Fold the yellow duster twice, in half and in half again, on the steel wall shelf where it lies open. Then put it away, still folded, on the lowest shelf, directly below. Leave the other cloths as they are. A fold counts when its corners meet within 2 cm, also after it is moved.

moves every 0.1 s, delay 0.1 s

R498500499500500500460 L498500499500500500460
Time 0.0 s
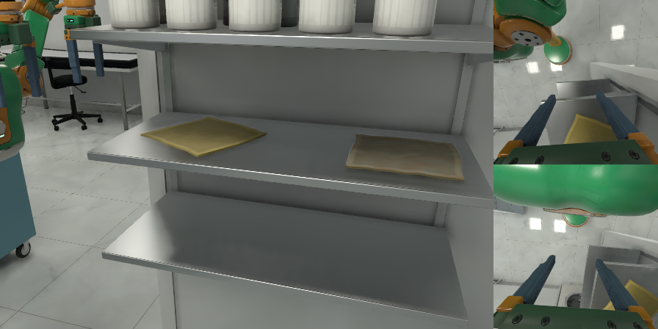C522 R388550456500600500528500596080e366505413 L401549515499600500528500596080e364508544

R500503502502502501460 L499503496495495500460e503506507
R503507505506506502460 L501508492488488501460e505515516
R506510508509510502480 L503512489483483501474e503521521
R507510510510512502500 L504514488481480502500
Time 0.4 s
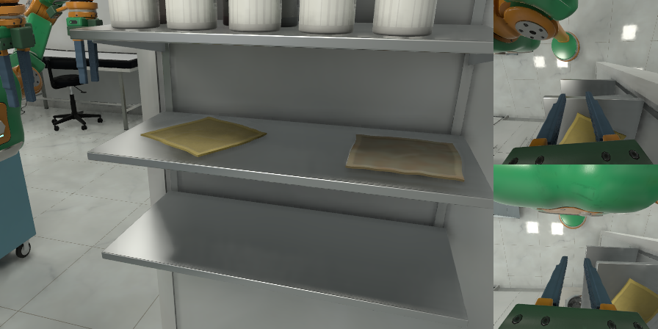C522 R388551457499600503532497595032e367506412 L401551514499600492521508597039e365511547

R506511510511512503500 L505514487480479502500
R506511509511512503500 L505513487480478502500
R507511509511512503500 L507512487480478502500e492530518
R507512510510512503500 L509511488481478502500e488527514
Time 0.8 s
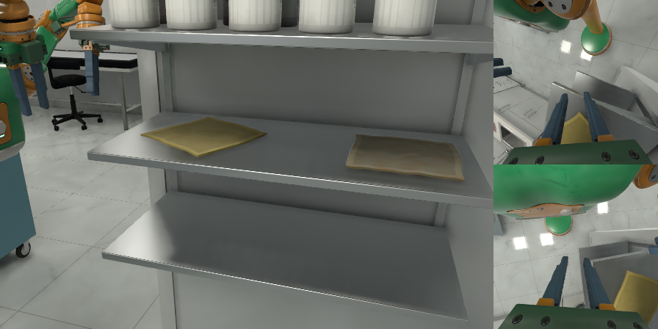C522 R392556463496598521550484585030e369509408 L405558508504592461487540591031e364522556

R508512511510512503500 L512511490481478502500e484521509
R509512511510512502500 L514511492482478503500e481515505
R509512511510512503500 L516510494482478504500e481509502
R509511511510512503500 L519509495482477504500
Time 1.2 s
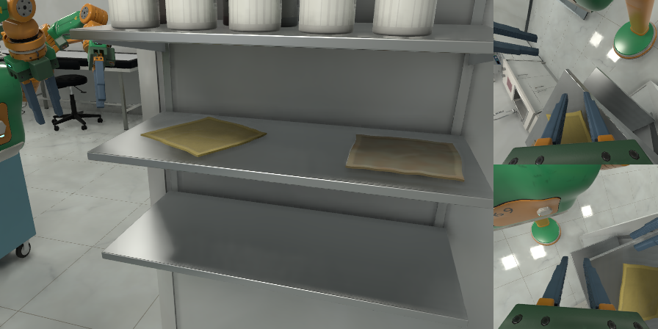C522 R396562468496594535565476572030e372513404 L411563504517578440459561567031e357532561

R510511511510513503500 L521508497482477504500
R510511512509513503500 L523507499482477504500
R510510512509513503500 L525507501483477504500
R511510512509512503500 L527507503483477504500
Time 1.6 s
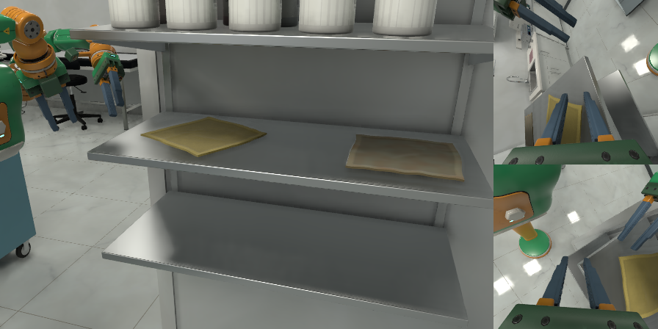C522 R400566472498588547577471557030e374516401 L419566503533563430440571536031e352534561

R512509512509512503500 L528507504483476503500
R513508513509512503500 L529507506483476503500
R512507513509512503500 L530506509483476503500
R513506513508512503500 L531506511484475503500
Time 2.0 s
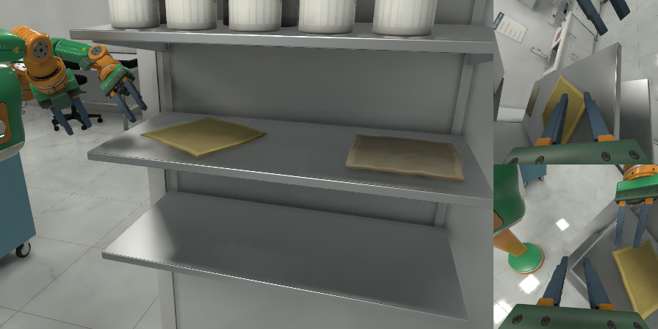C522 R406571479504581559588470536030e376520401 L433569505556545430430571489031e351536561

R514506514508512504500 L531506513484475502500
R514506514509511504500 L530506514484475502500
R515505514509511504500 L529505516484475503500
R515504514509511504500 L528505518485475504500
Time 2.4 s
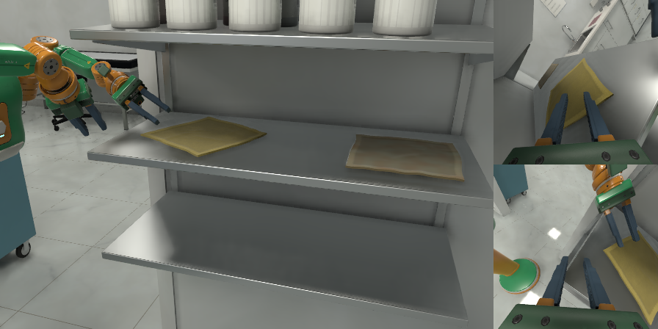C522 R413573486509573567594472517030e379523402 L447572511577532445439561449031e354539562

R516502514510512504500 L526504520485475504500
R516502514510511504500 L524504521485474504500
R517501515510511505500 L521503522485474505500
R517501515511510505500 L519503524485475506500
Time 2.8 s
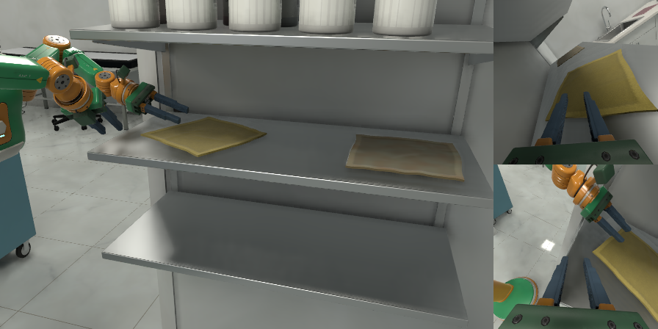C522 R420575492516565575598478498030e382526405 L459574520591527469460542419031e362539563

R518501515511510505500 L517502525485475506500
R518500515511510505500 L515502525485475506500e519511499
R518500515511510506500 L512502526486475507500e518514499
R517500514511510506500 L511501526486476508500
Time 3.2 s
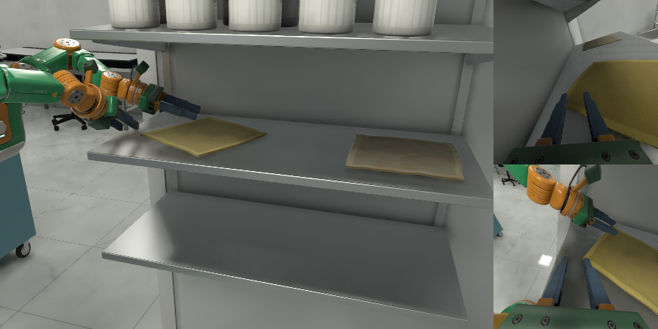C522 R428575499522554581598488482030e386532409 L466575531595532496490519402031e370541563

R515499513510509505500 L509501523487478507500
R513499510508507504500 L507501519489481505500
R508499506506505502500 L503500512493488503500
L500499505497495502500
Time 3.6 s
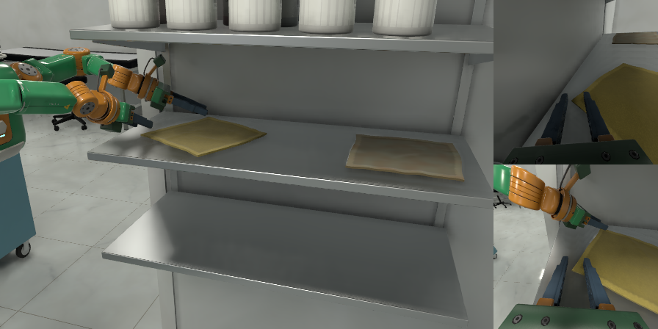C522 R435575505527545585595499470030e388538413 L470575540589542517518501402031e377546562

R498499500 L498498501499499500500
hold
R498500499500500500500
L499500499
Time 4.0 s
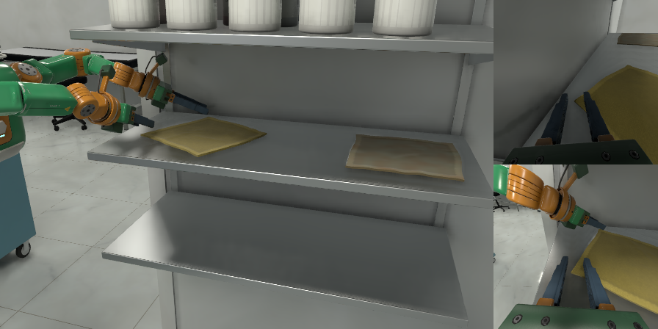C522 R435575505529544585595500468030e389538413 L470575541588543518520500402031e377546562

hold
R498499499
R497499499
R497499498
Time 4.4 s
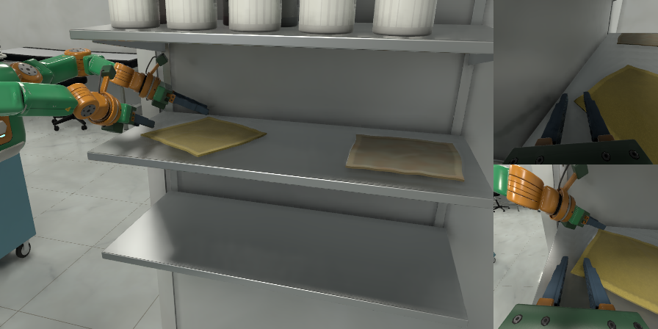C522 R435575505528544585595500468030e389538413 L470575541588543518520500402031e377546562

hold
hold
R498501499 L500500499
R499504499 L502503497
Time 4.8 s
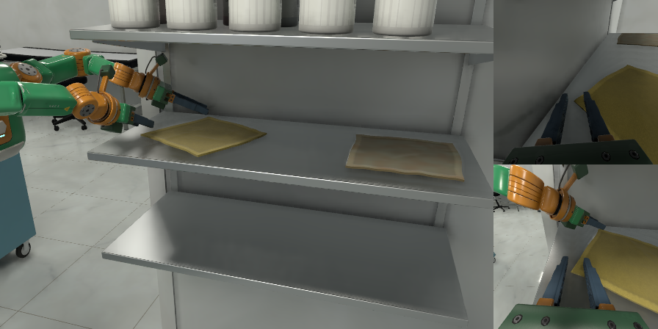C522 R435575505528544585595500468030e388538413 L470575541588543518520500402031e377546562

R499508498 L504506495
R499509497 L504507495
R499508497 L503506496
R499505498 L501504498
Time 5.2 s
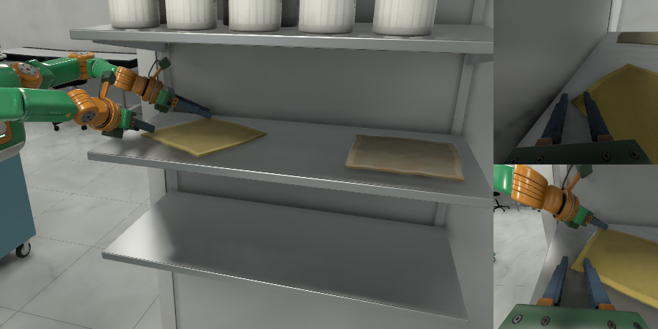C522 R435578504528544585595500468030e389540412 L473578539588543518520500402031e380548561

R499503499
hold
L498500499
hold
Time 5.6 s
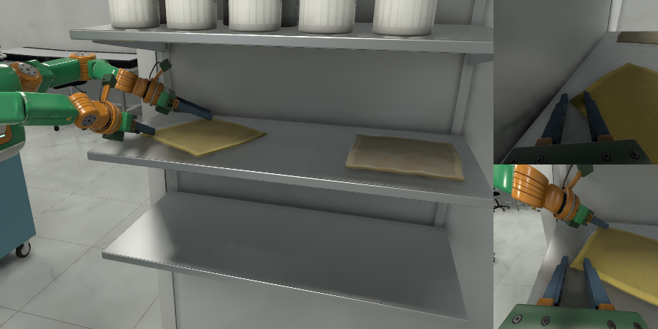C522 R435580504528544585595500468030e389542412 L473579539588543518520500402031e380549561

hold
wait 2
L498499499
L497499499
hold
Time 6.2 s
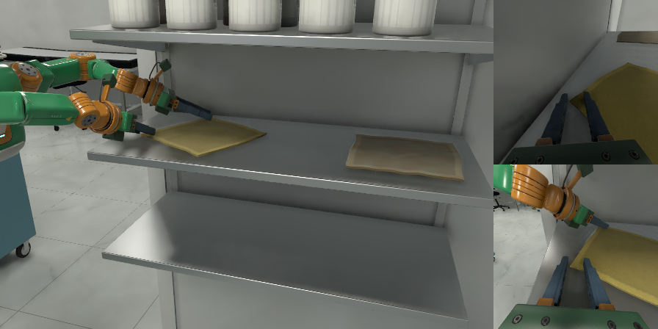C522 R435580504528544585595500468030e389542412 L473579539588543518520500402031e381549561

hold
hold
R498501499 L498501499
R498503499 L498502499
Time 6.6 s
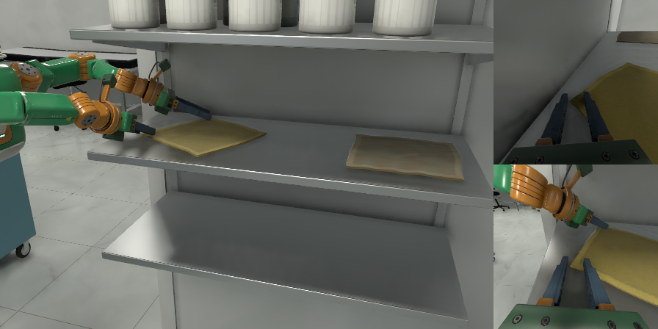C522 R435580504528544585595500468030e389542412 L473579539588543518520500402031e380549561

R498505499
L499501499
hold
hold
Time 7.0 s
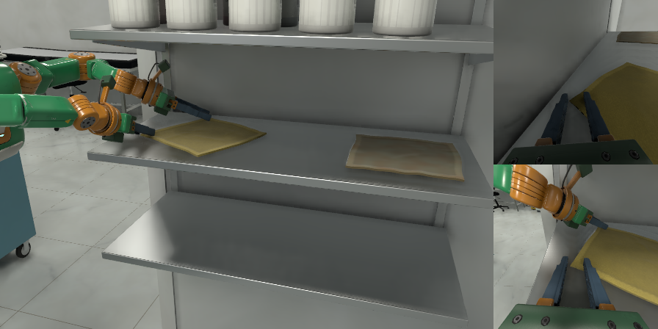C522 R435580504529543585595499468030e389543412 L472579539589543518520500402030e380549561

hold
L500502499
R499504500499500502492 L500502499500500500490
L500501499500500501490
R498503500 L500501500
